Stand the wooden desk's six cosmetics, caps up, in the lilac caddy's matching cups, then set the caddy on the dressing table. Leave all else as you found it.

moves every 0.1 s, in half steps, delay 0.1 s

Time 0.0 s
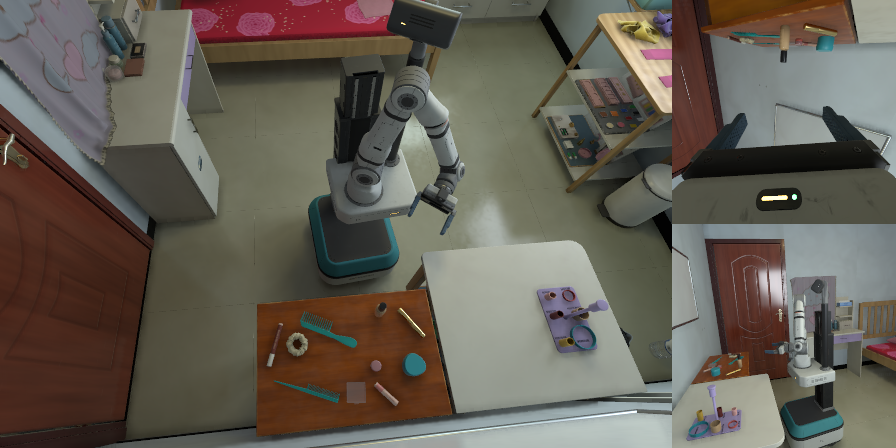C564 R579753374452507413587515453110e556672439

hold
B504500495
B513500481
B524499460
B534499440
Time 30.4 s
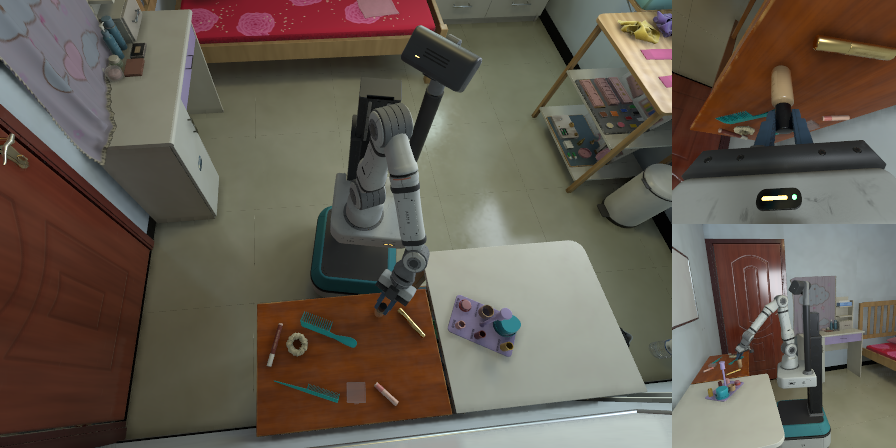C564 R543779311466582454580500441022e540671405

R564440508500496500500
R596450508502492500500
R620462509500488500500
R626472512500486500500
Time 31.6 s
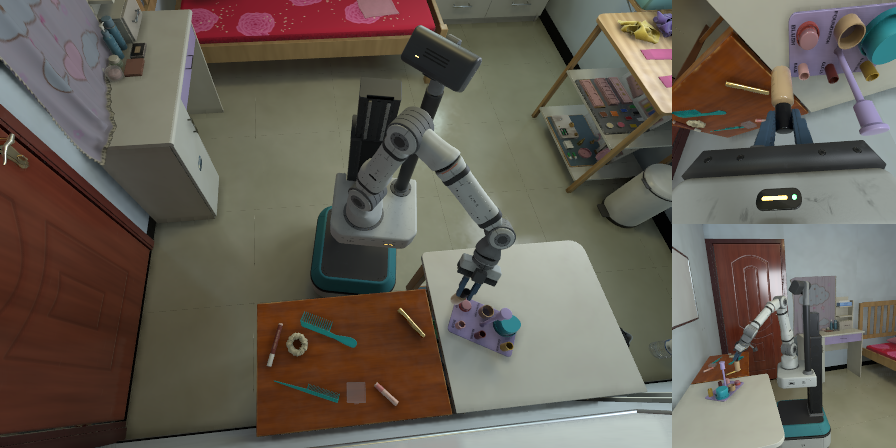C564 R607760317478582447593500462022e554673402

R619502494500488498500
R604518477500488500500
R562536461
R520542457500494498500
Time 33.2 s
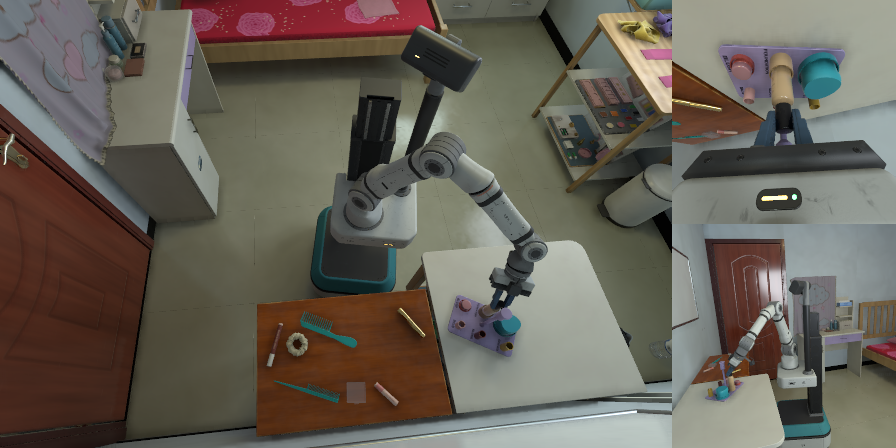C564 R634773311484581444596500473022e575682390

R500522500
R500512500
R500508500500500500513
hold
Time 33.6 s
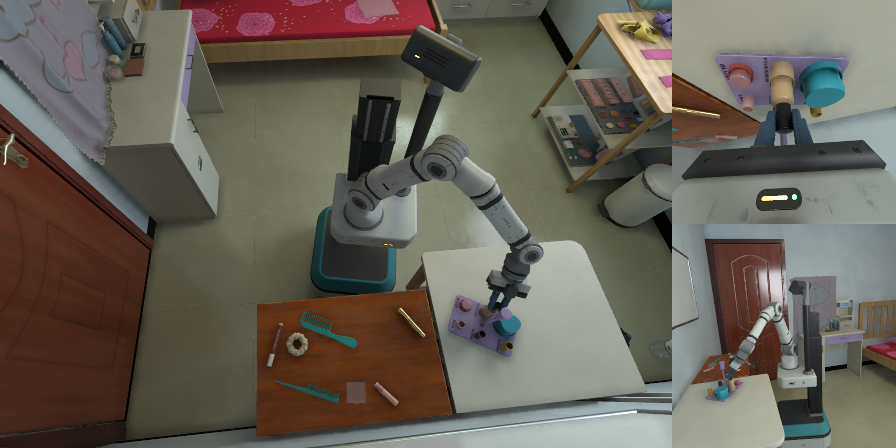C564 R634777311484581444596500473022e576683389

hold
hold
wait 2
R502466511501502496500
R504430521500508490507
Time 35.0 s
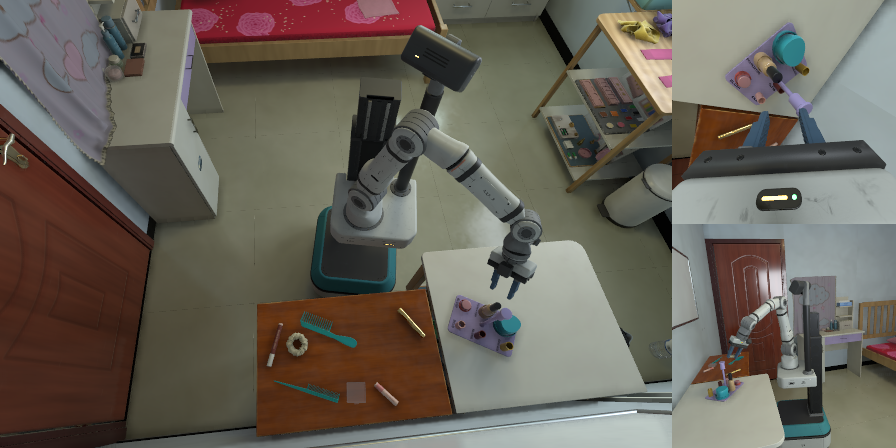C564 R627748317502587450557458429042e555673401

R438498482513564464500
R441504478515564464500
R445504477515564464500
R445506477515564466500
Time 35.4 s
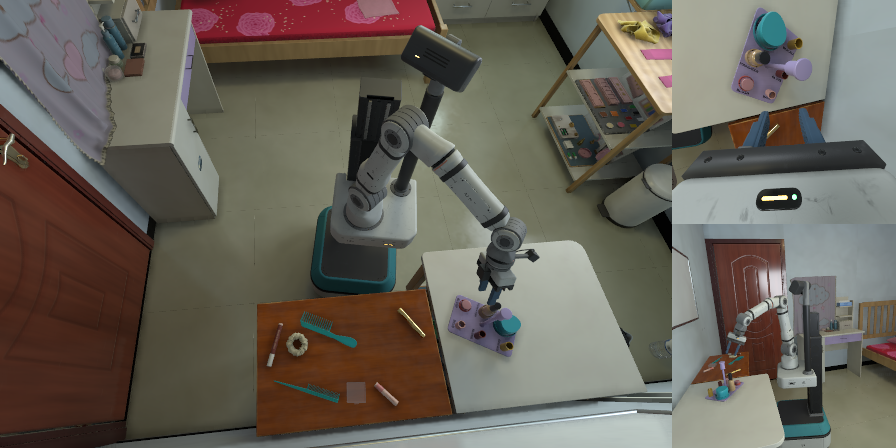C564 R614747313505590458507457410042e548672403

R450510476516566469500
R452512474517566467500
R454514473517566467500
R454514473516564469500
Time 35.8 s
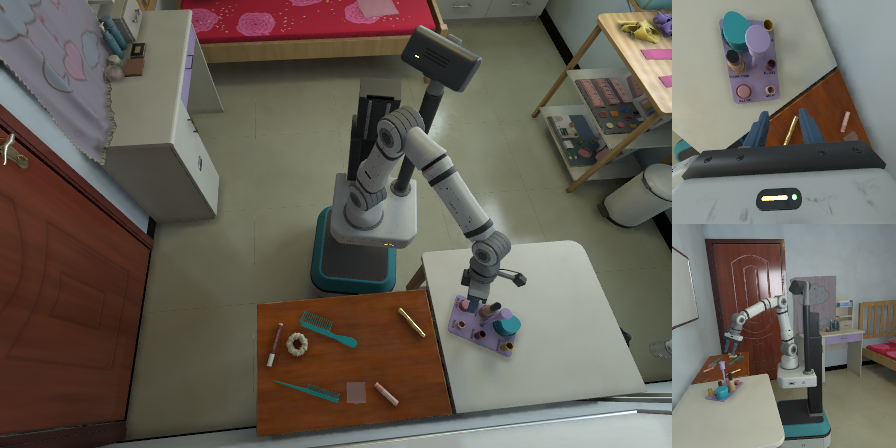C564 R604749308509593465456473415042e546672402

R457516471516564469500
R457516469516566469500
R459516470518566469500
R461516470518566471500
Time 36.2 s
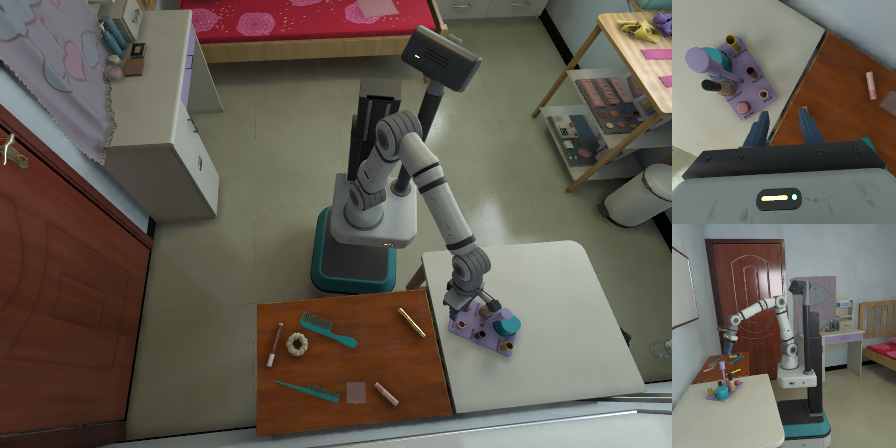C564 R594752302516594471418496443042e544672399

R461518468518566471500
R461520468518566471500
R462520466518566469500
R461520468520566469500
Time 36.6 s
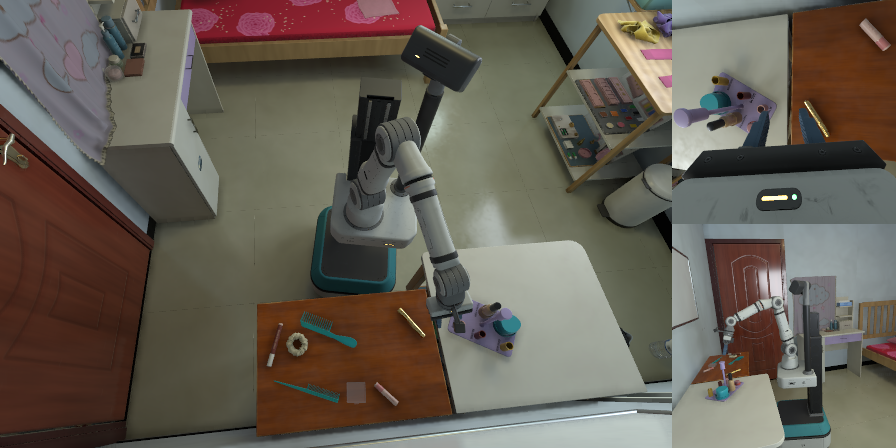C564 R586756295523594474403521489042e543673394

R462520466520564469500
R464522465520564471500
R464524465520564471500
R462522464520566469500
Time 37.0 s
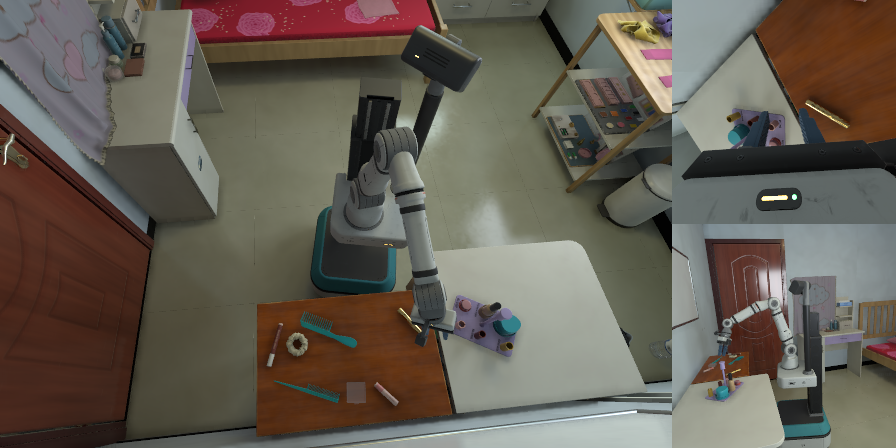C564 R579760288531592475416539537042e542674388

R461524462522566470500
R461524460522564470500
R461526460522564470500
R457526459522564470500
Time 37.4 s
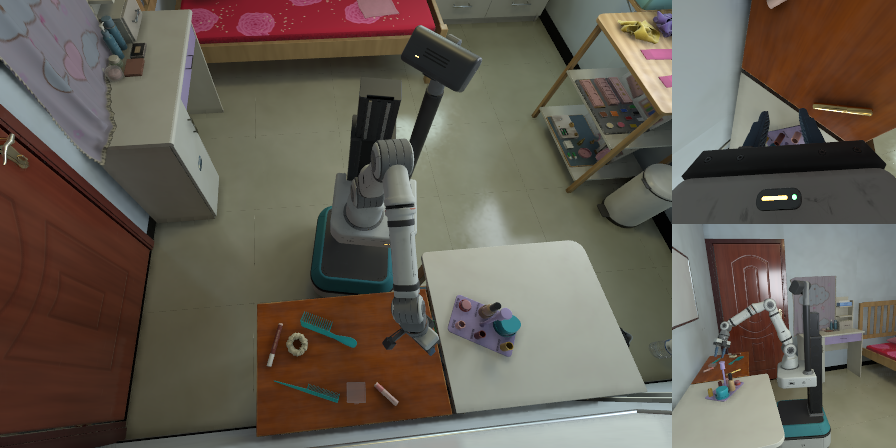C564 R571765280538588473452544576042e539677381

R457528457523562468500
R456530453523562468500
R455530450524562468500
R451532448524562468500
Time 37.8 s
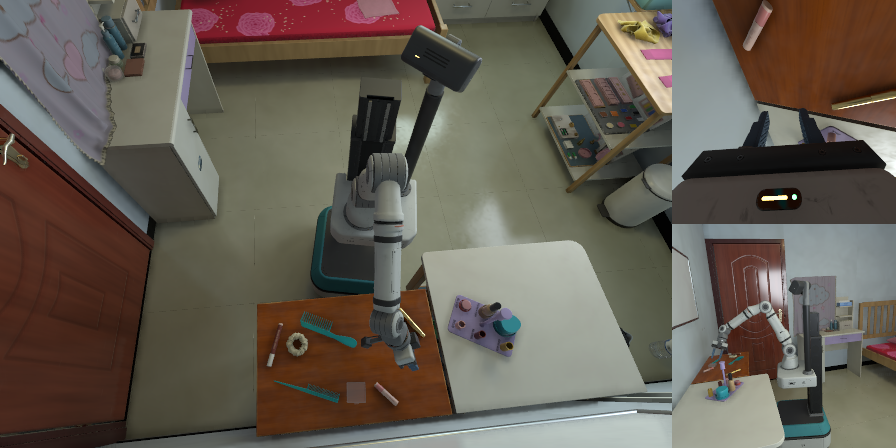C564 R562771271545584469500535594042e536680373

R445538445523562466500
R442540440523562468500
R442540440520554471500
R446536443515544476500
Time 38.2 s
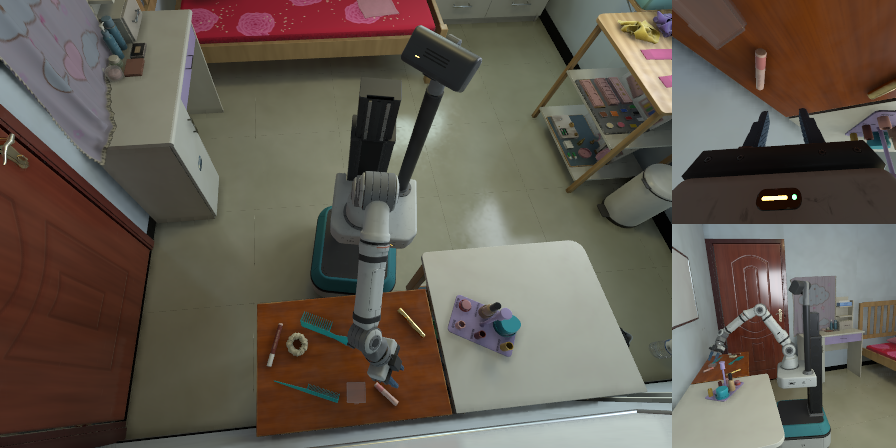C564 R551779260549579462547512587042e531686362

R464524465507526485500
hold
hold
hold
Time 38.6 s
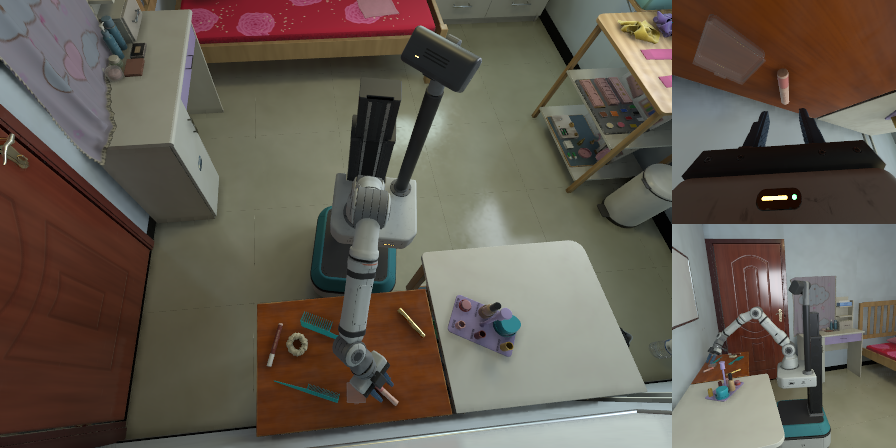C564 R544784252549576458565500576042e527691355

hold
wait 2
R502498500
hold
hold
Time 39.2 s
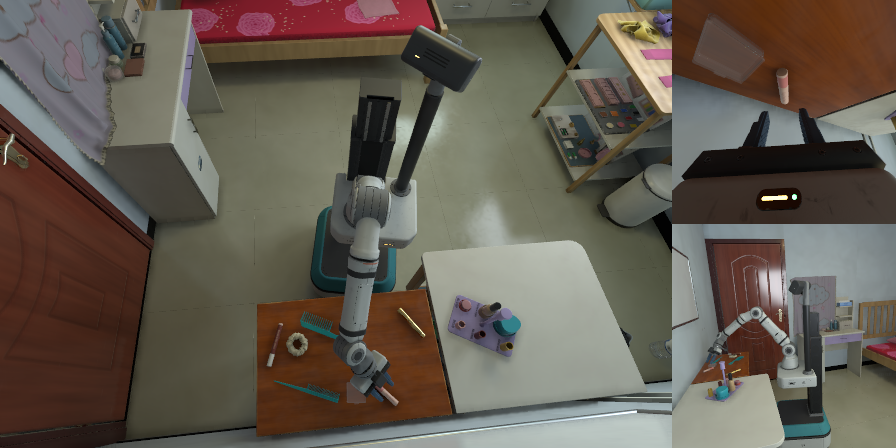C564 R544784252549576458565500576042e527691356

hold
R505520495502502500500
R510542492502504502500
R512550490
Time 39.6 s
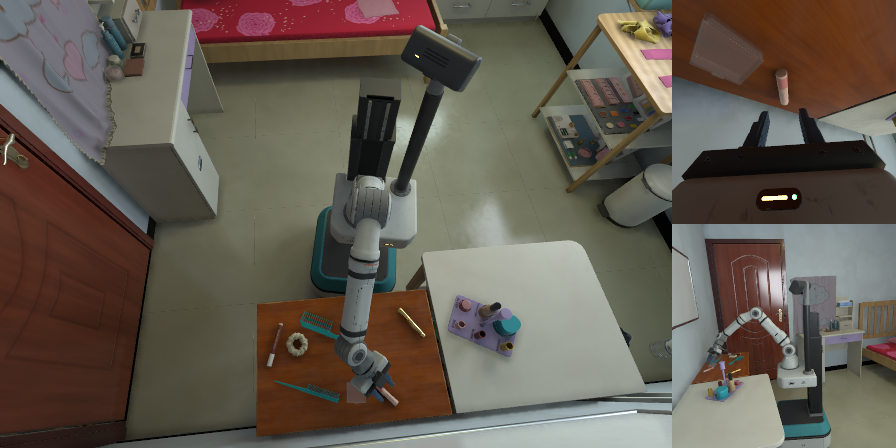C564 R545785252549576458565500576042e527691355

R512540492
R509530494
R509526496
R505518497
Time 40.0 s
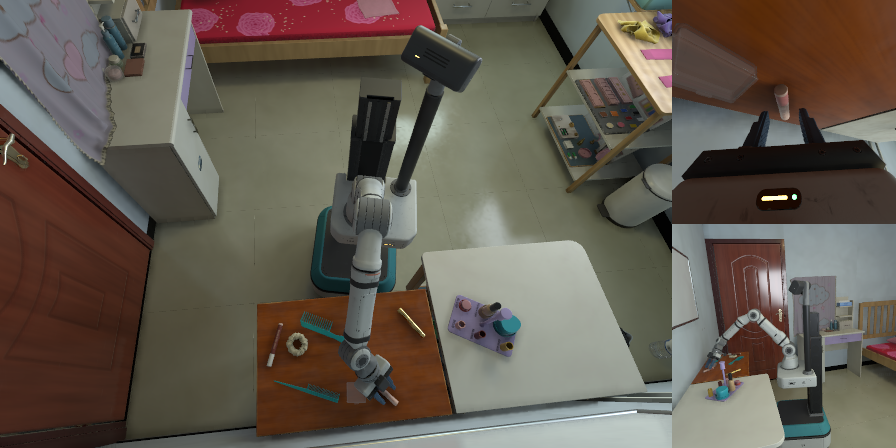C564 R547794250548577457566500575042e528695351

R503512496500500500470
R502508498
hold
R500502500
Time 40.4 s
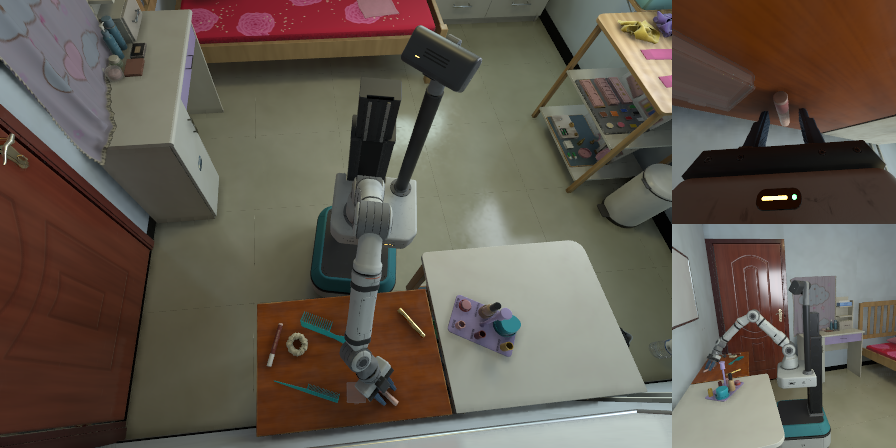C564 R548797249548577458566500575037e528696349

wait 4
R500498500500500500496
hold
hold
R500500500
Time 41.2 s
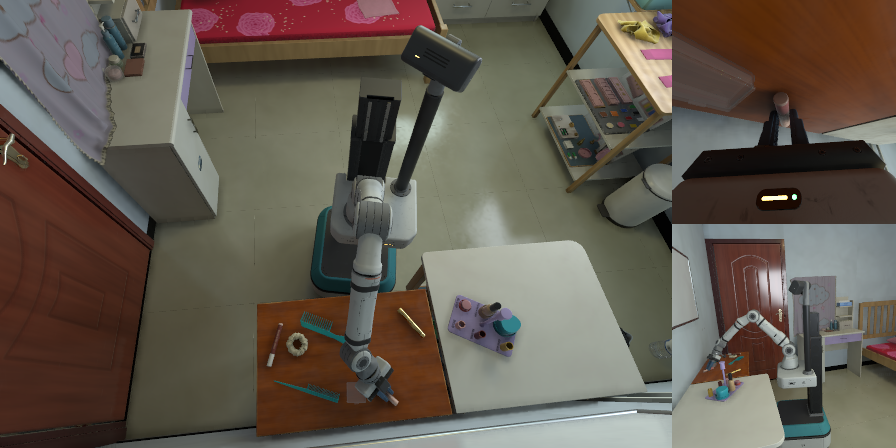C564 R548797249548577458566500575015e528697349

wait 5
R503480507500494500505
R505460515500486500500
R511458529500472500500
R517474540500458500500
R520490545500452500500
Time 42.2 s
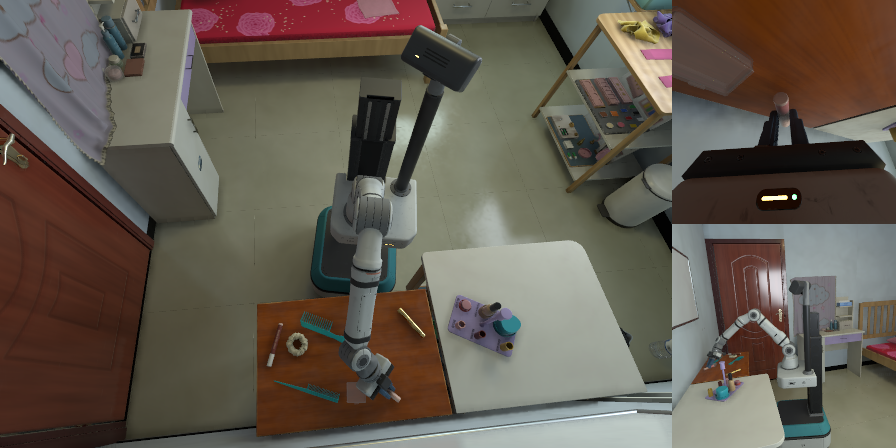C564 R549791252552577462559500581015e528694351

R518496544500450500500
R518500542502450500500
R516502544502450500500
R518508544500452500500
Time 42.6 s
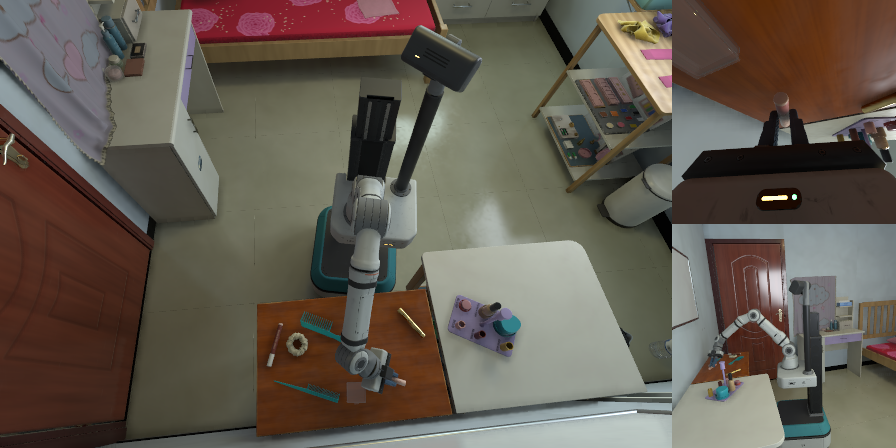C564 R553790261561577482527500596015e527696350

R516518544500456500500
R512526531500472500500
R507528518
R503526507500498500500
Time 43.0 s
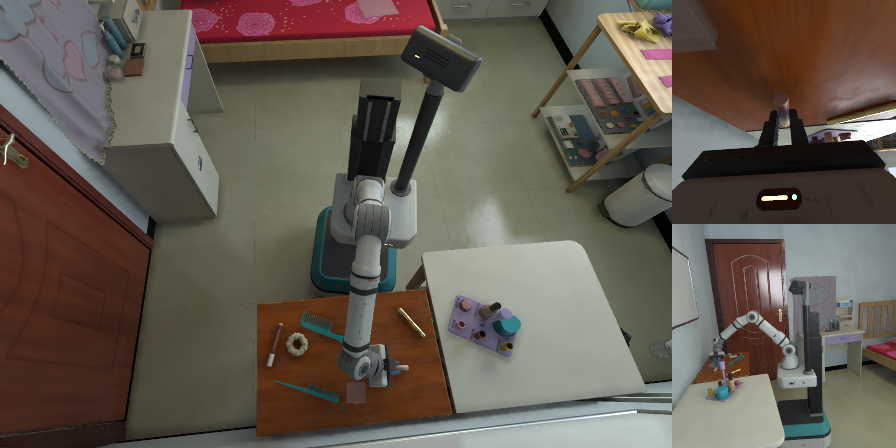C564 R556793269564577501498501600015e528698347

R500520502500500500514
R498512500
hold
hold
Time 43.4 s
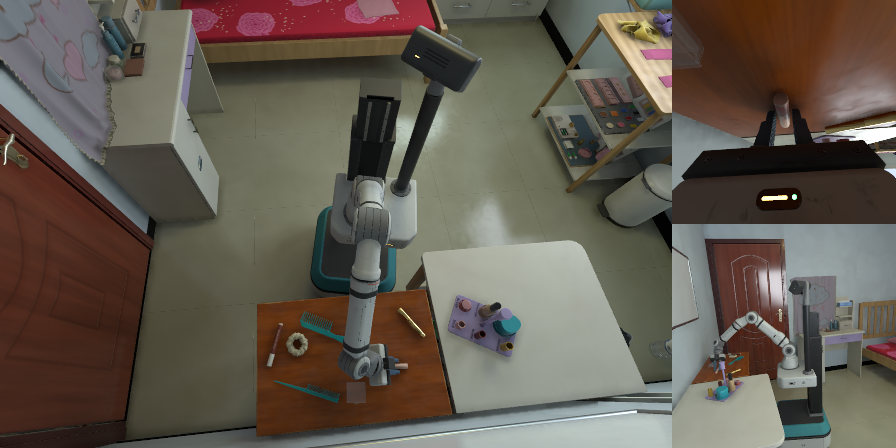C564 R556797270564577501498501600023e528699346

hold
hold
R498470500502500502500
R498446500500500508500
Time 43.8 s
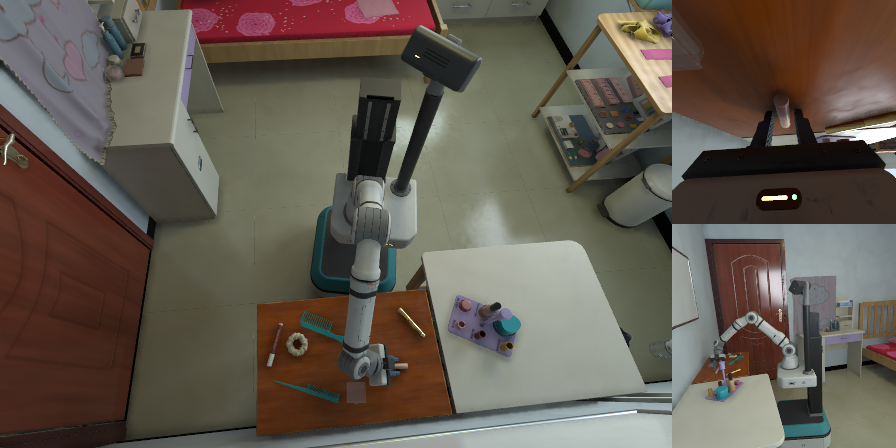C564 R556797270564577501498501600029e528699346

R502450500500500531500
R504476501500500555500
R506490499499500569500
R502492500499500571513
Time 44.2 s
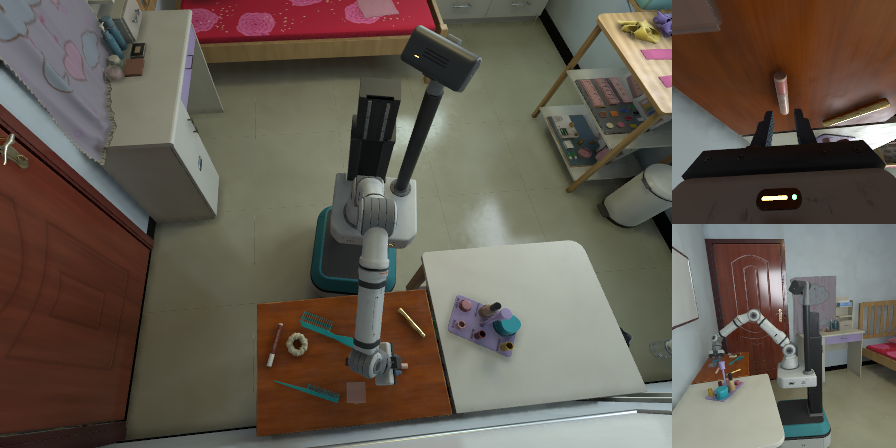C564 R556789270547588502498500600029e533694351

R500492500499500569500
R500494498499500569500
R500492500499500571500
R500490500498500573500
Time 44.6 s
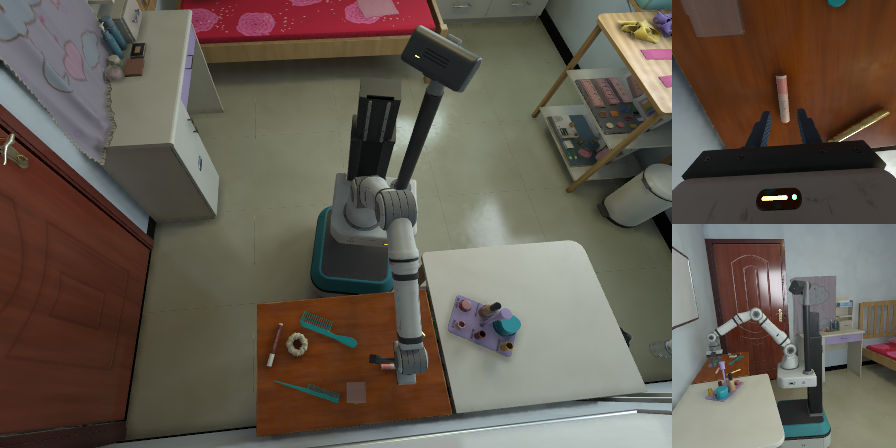C564 R556788270500600500497500600042e545692354

R500488500498502573500
R504486499497502571500
R512484500497500567500
R518482499499500559500
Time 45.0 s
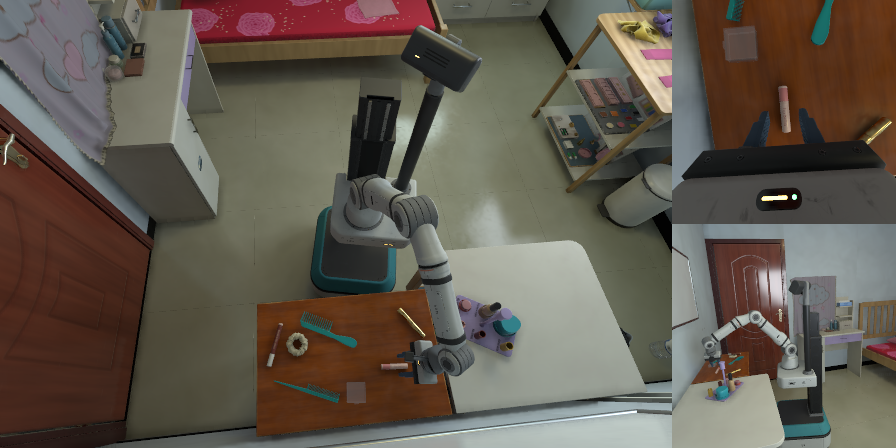C564 R557785270451587499498500600042e558697352

R515488499499500536500
R506496499501500515500
hold
R500502502500500500500
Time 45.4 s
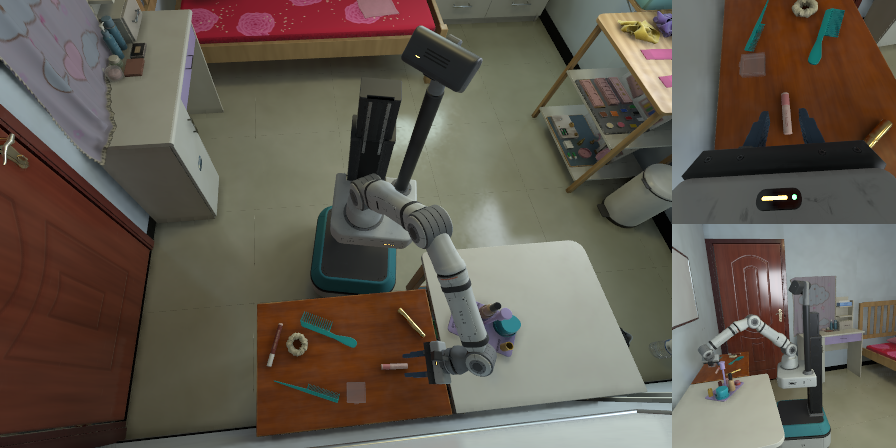C564 R560783270429571498497501600042e566703348

hold
hold
R490522500
R480544500
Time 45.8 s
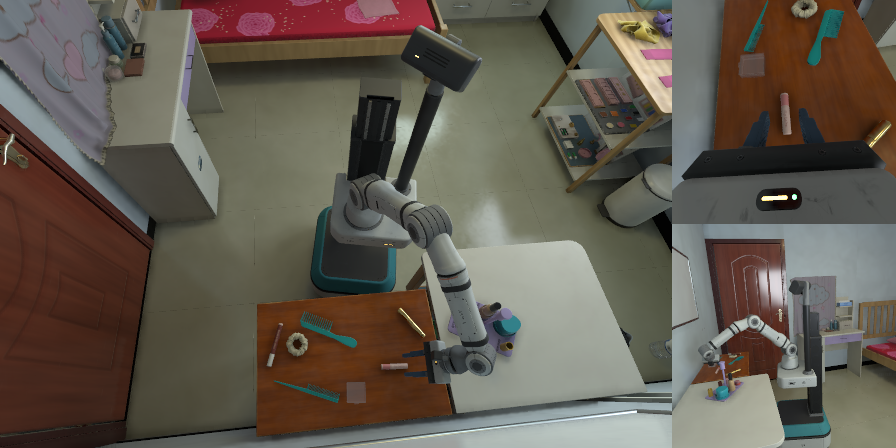C564 R560783270429570498497501600042e566703348

R477550502
R482540501
R485530501500498500500
R488526500
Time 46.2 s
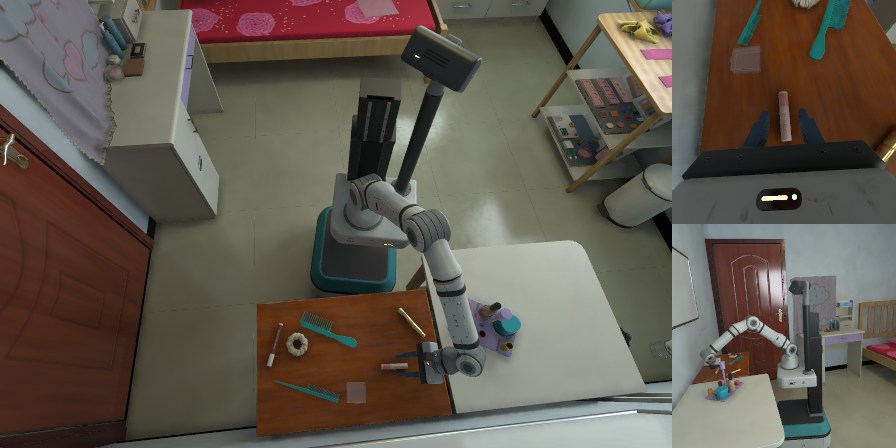C564 R556792270429570498498501600042e566705346

R492520500
R496514501500500500470
R498508502
R498504502
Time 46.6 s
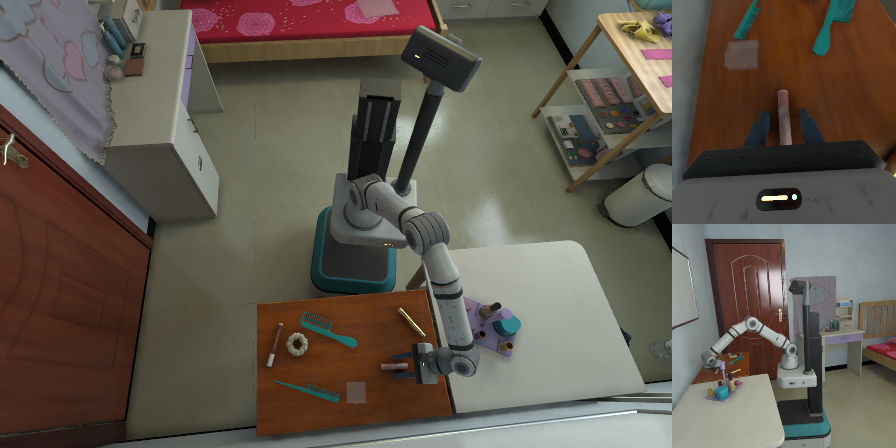C564 R554796270429570497497500600042e565706345

hold
hold
hold
hold
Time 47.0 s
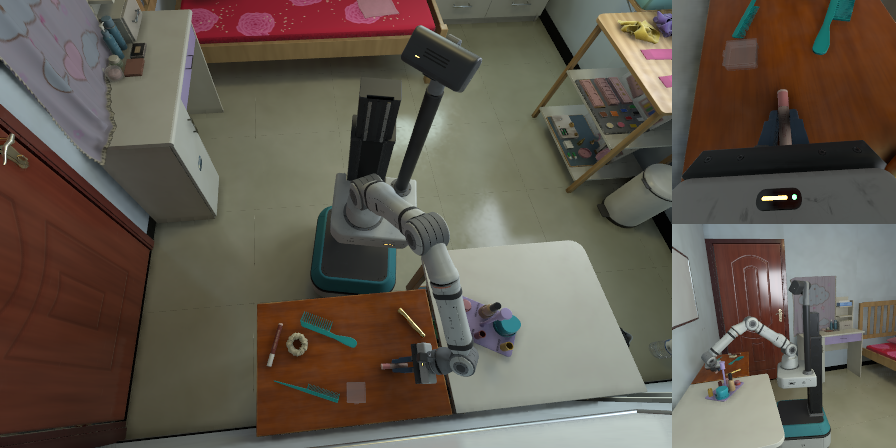C564 R554797270429570497497500600015e565706345

hold
R500498500500500500496
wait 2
R500500500
R504486503501500496505
R511460508500500490500
R526444521499502473500
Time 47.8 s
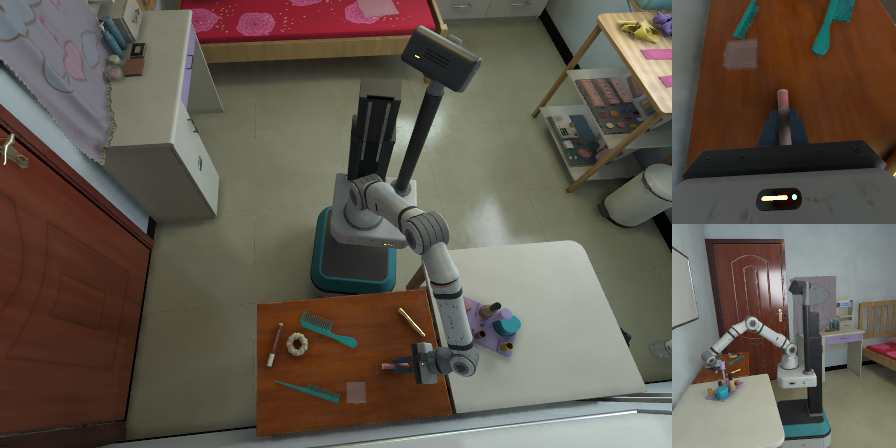C564 R554795270430572498497500600015e565706345

R546446535501504451500
R559458544502504435500
R565466545501506429500
R565472545500508427500
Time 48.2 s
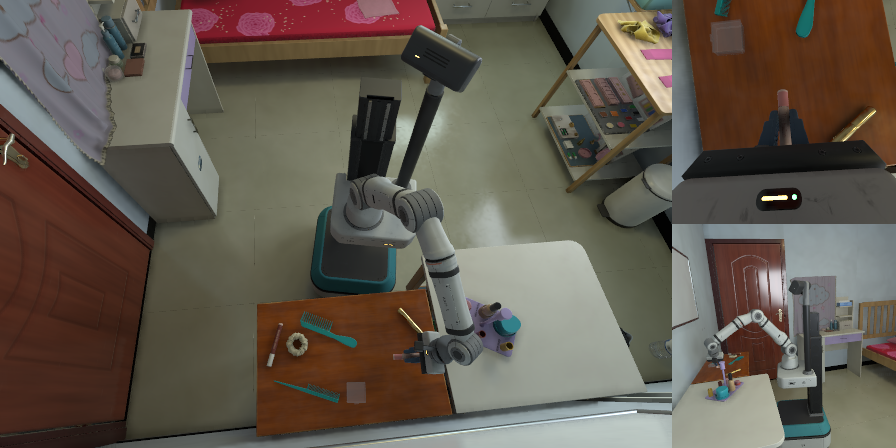C564 R564785278459591499499500600015e559694356

R565474543498510426500
R565472543494514427500
R567470542491518429500
R565468541489520431500
